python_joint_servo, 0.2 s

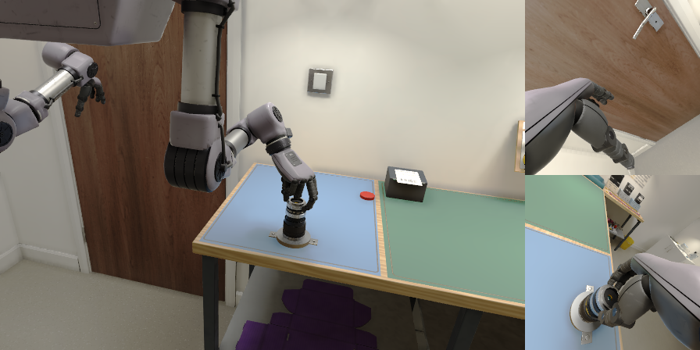R joints -16 -1 106 -35 -105 111, 250 -373 114, 0 -1 -100, -44 -90 0, 47, tips 14 13 125, 23 75 126, 5 75 126, -12 42 56, -28 40 51. L joints -13 8 128 -11 -68 2, 419 353 252, 17 30 -94, -98 -2 -18, 96, tips 15 12 123, 26 -105 124, 5 -106 125, -16 -106 122, -40 -102 103. Torso joints 699. Base. Camera -575 -470 544, 89 21 -40, 25 -97 5
right.servo_j([-0.280, -0.011, 1.857, -0.611, -1.841, 1.944])
right.gripper.move(0.047)
right.move_thumb(0.014, 0.013, 0.125)
right.move_index(0.023, 0.075, 0.126)
right.move_middle(0.005, 0.075, 0.126)
right.move_ring(-0.012, 0.042, 0.056)
right.move_little(-0.028, 0.040, 0.051)
left.servo_j([-0.228, 0.141, 2.226, -0.198, -1.186, 0.030])
left.gripper.move(0.096)
left.move_thumb(0.015, 0.012, 0.123)
left.move_index(0.026, -0.105, 0.124)
left.move_middle(0.005, -0.106, 0.125)
left.move_ring(-0.016, -0.106, 0.122)
left.move_little(-0.040, -0.102, 0.103)
torso.move(0.699)
base.move(0.000, 0.000, 0.000)

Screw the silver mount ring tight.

right.servo_j([-0.351, -0.027, 1.900, -0.661, -1.689, 1.774])
right.gripper.move(0.048)
right.move_index(0.023, 0.076, 0.126)
right.move_middle(0.005, 0.076, 0.126)
right.move_ring(-0.012, 0.041, 0.056)
right.move_little(-0.027, 0.040, 0.051)
left.servo_j([-0.230, 0.142, 2.227, -0.197, -1.186, 0.031])
